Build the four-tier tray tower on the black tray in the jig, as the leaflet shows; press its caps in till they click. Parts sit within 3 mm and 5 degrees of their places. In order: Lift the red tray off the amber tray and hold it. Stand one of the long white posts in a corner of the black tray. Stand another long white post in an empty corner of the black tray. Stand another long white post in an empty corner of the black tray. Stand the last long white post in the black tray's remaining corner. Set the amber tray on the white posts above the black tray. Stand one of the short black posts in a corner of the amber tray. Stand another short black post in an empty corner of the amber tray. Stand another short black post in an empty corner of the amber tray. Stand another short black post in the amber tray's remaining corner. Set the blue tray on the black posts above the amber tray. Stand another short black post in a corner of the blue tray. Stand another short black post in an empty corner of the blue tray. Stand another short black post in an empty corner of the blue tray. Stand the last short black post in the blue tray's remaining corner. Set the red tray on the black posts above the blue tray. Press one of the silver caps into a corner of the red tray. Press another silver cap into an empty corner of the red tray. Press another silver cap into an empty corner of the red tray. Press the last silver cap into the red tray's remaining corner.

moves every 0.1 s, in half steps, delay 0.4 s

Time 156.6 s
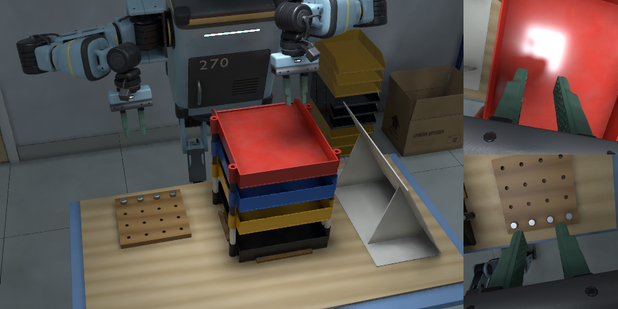C537 R436739582507597476404500473032e364701629 L546705572508597475403502476030e596670634

hold
hold
hold
B500503500
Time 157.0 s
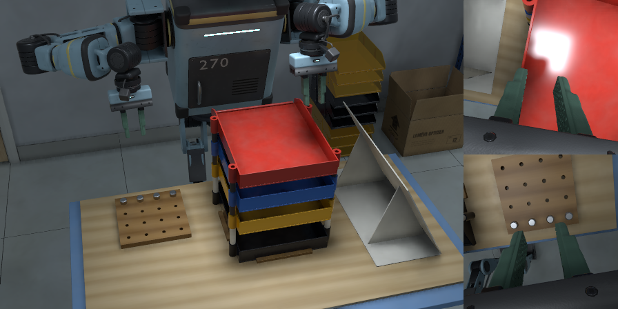C537 R436739582507597476404500473032e364701629 L555706574508597476403502476030e605671639

B500509500
B500516500
L506500501500500500500 B501522500
B501526499
B501530499
B500532500
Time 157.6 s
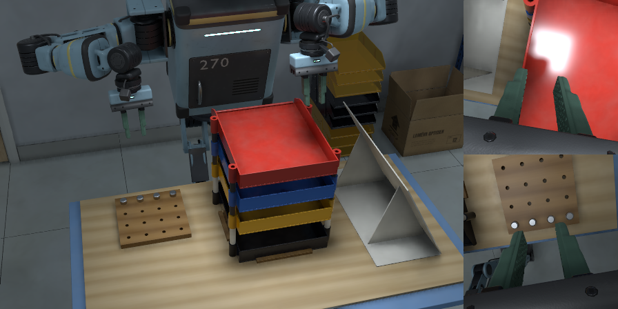C537 R438739583507597476404500473032e367701630 L557706574508597476403502476030e608671640

B500534500
B501534499
B501534499
B501531500
